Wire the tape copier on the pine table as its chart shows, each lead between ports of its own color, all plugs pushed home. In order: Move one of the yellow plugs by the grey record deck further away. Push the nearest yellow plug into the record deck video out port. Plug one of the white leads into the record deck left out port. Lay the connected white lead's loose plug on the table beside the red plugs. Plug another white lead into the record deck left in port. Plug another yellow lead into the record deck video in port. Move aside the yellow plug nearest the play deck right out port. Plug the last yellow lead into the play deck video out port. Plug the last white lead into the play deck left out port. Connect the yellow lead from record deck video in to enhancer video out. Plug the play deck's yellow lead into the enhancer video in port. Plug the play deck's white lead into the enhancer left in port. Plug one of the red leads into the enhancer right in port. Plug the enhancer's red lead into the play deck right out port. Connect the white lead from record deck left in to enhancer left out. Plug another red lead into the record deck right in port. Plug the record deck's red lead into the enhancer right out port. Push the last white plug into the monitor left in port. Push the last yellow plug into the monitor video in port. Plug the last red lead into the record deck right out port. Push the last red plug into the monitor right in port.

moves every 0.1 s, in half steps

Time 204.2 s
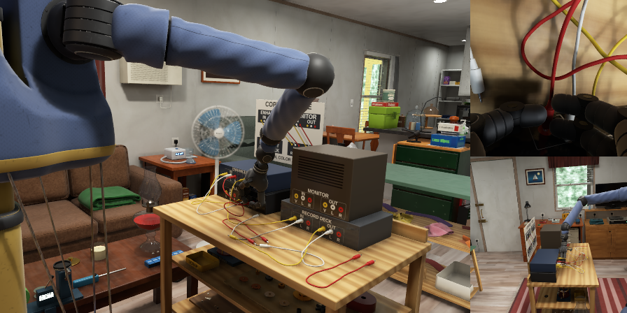C510 R518618633480591537436459565003t500486659i515512659m485512661e551485507

R492504498503504499500t500497499i500504501m500503499
R489508496503508499500t500495499i500505501m500505499e499502496
R485512495503510499500t500495500m500505499
R485512500503510497500m500504500
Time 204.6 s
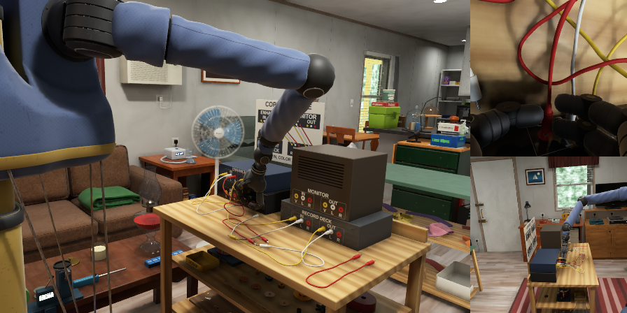C510 R517619633482590539439459567010t500483658i515516660m485515660e551486506

Rt500499500m500501500
hold
R498500499
Rt500505500i500496500m500496500
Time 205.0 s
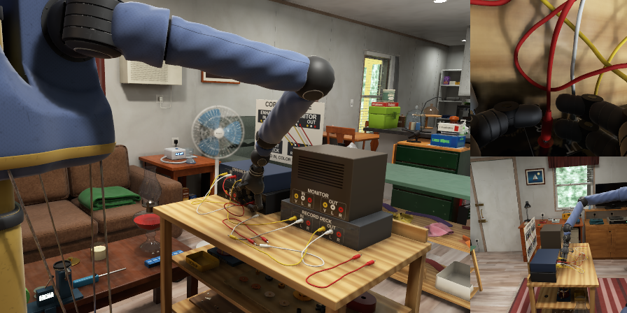C510 R516621633484590541441458569014t500481658i515517660m485517660e551487506

Ri500495500m500495500
Rt500505500i500495500m500495500
Rt500499500i500495500m500501500
Ri500495500m500501500
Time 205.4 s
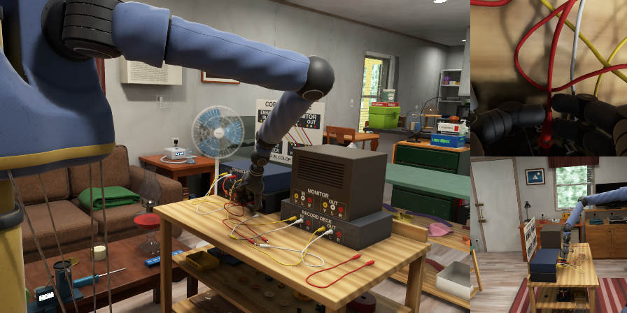C510 R516621633484590541440458569007t500484659i515511660m485515661e551487506

Ri500495500
Ri500495500
Ri500495500
Rt500501500i500499500m500499500
